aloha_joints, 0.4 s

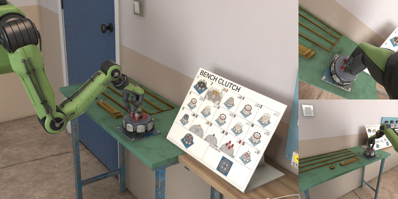R joints 10 -2 117 -91 -1, 506 -138 103, 0 3 -100, 100 1 0, 3, tips 15 34 124, 16 57 126, 7 45 63, -10 43 56. Torso joints 714. Base. Camera -259 -1571 844, 47 79 -40, 86 -51 1
[0.179, -0.039, 2.048, -1.582, -0.010, 0.03, 0.015, 0.034, 0.124, 0.016, 0.057, 0.126, 0.007, 0.045, 0.063, -0.010, 0.043, 0.056, 0.714, 0.000, 0.000, 0.000]

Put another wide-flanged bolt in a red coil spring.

[0.179, -0.038, 2.047, -1.582, -0.009, 0.17, 0.015, 0.023, 0.124, 0.015, 0.070, 0.125, 0.007, 0.045, 0.065, -0.010, 0.042, 0.059, 0.714, 0.000, 0.000, 0.000]
